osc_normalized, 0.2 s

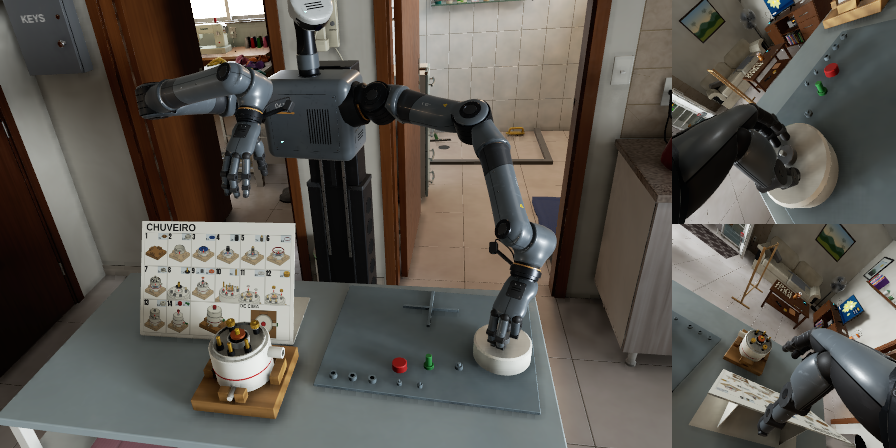R 504 24 1231, 0 0 -100, 100 0 0, 96, tips 17 -13 122, 29 106 123, 6 107 125, -18 107 121. L 532 614 910, 0 0 -100, -96 28 0, 44, tips 17 -17 123, 26 -77 125, 6 -77 124, -13 -40 67. Camera 1485 629 1717, -81 -33 -48, -34 94 -8

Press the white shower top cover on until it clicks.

[0.000, 0.000, 0.000, 0.000, 0.000, 0.000, -1.00, 0.000, 0.000, 0.000, 0.000, 0.000, 0.000, 0.000, 0.000, 0.000, 0.000, 0.000, 0.000, 0.002, 0.001, 0.000, 0.000, 0.000, 0.000, 0.21, -0.001, -0.026, 0.000, 0.000, 0.026, 0.000, 0.000, 0.019, 0.000, 0.000, 0.000, 0.000]
